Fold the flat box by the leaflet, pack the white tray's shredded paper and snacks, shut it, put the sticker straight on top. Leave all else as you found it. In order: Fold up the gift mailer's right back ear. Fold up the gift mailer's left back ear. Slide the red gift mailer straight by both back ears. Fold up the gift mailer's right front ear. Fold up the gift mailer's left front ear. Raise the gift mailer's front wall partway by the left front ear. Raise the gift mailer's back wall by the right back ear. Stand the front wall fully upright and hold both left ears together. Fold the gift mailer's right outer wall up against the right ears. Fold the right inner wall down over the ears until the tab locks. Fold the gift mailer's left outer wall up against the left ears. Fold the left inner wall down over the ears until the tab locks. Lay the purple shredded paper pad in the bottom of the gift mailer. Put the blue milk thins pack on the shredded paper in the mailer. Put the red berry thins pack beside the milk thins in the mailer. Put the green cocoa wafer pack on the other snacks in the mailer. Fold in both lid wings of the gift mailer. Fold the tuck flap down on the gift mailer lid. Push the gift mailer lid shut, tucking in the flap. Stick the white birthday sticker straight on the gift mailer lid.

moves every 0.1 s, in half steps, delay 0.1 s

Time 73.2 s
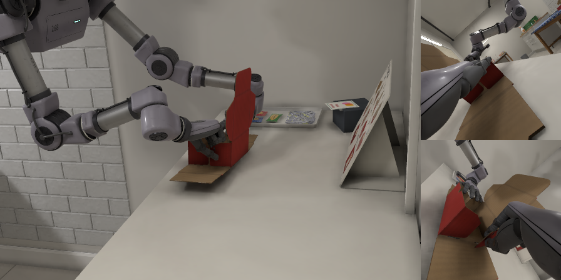C520 R493630589542589520560456567000t511534624i521549625m505545563r488543556l472540551e386609589 L501651642481581444537559572028t556396574i530358599m505347602r480356597l456377585e452591693

R467492450507468500500t505488500i503526497r500497507l501498505
R465502447507464500500t501491501i501512499m500500506r500498506l500499505 L492518498l501504505
R466506448507462500500t499497501i500501501m500500506r500499504l500499504 Ll501504504
R466508448507464500500t499502501i499493502r500500503 Li499503504
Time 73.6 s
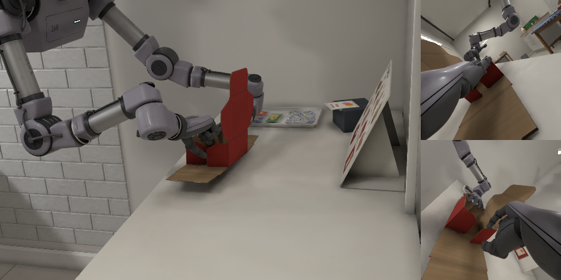C520 R486626580536588532544454577020t516524624i523573624m505544569r489540563l473538556e386606570 L501651641481581444537559572027t556396574i530359599m505347602r480356597l456379587e452591693

R467520440511470498500l500500502 Ll501504504
R468534435513478498500t500503500m500500501l500500501 Li500501501
R470546429515488497500 Li500501502
R474554428517496496500 Li500501501
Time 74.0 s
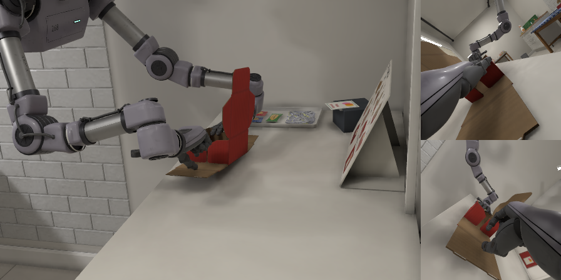C520 R480630569529584545525447581014t515526625i522566626m505544574r489540566l473538559e388600555 L502650641482581443538559572028t556396574i530359599m505347602r480356597l456379587e451591693

R481552446514500496500 Li500501501l501503502
R487542466508500497500 Li499503504l501502501
R493534486504500499500 Li499504505l501502501
R493526497 Ll500502500
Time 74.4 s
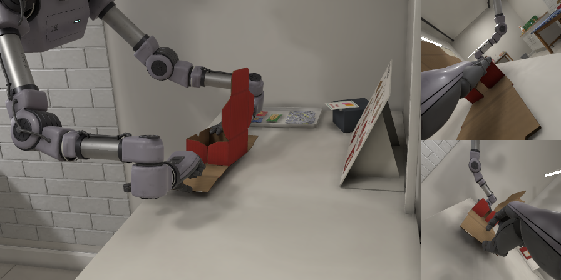C520 R476640557531578554522439576013t515527624i522566626m505544574r489540566l473538559e391595548 L502650641482580443538559571029t556396574i530355595m505347602r480356597l456380588e451591693

R498516504498500501500 Ll500501499
R499508510 Li500503503l500501499
R501504516t500498500 Ll500501498
R499504517 Li499505506l500500499
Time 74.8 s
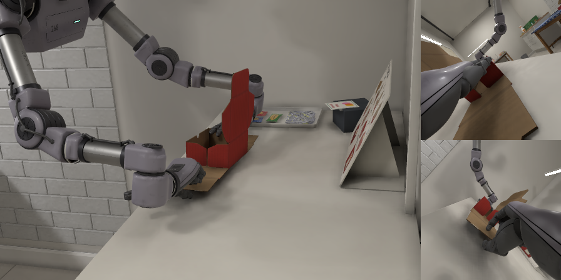C520 R476643558531578554522438576011t515528624i522566626m505544574r489540566l473538559e393595549 L501651641481581444537559572030t556396574i531354593m505347602r480356597l456380587e452590693

R500504514 Li499506507l500499499
R501502512t500497501 Ll500499500
R501502509t500496501 Li499507507
R499502506 Li499506507
